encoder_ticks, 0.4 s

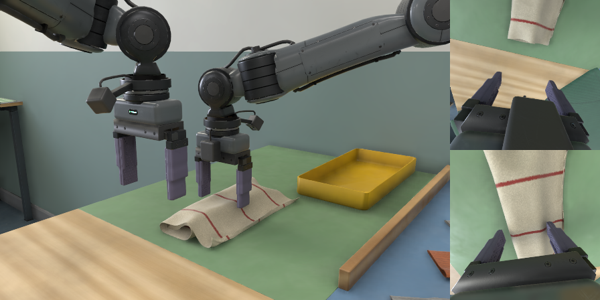R joints -8 5 -49 85 14 -76 -75, 243 1 36, 0 0 -100, -94 -35 0, 86. L joints -19 37 -35 120 -62 -72 39, 150 179 122, 0 0 -100, -94 -35 0, 94. Torso joints 658. Base. Camera -384 374 315, 83 -50 -25, -52 -85 -1
1953,2100,1489,3016,2202,1185,1200,86,1829,2471,1649,3408,1339,1232,2491,94,658,0,0,2048

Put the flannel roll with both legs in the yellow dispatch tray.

1958,2084,1503,2957,2186,1231,1203,86,1829,2472,1649,3408,1340,1233,2491,94,659,0,0,2048
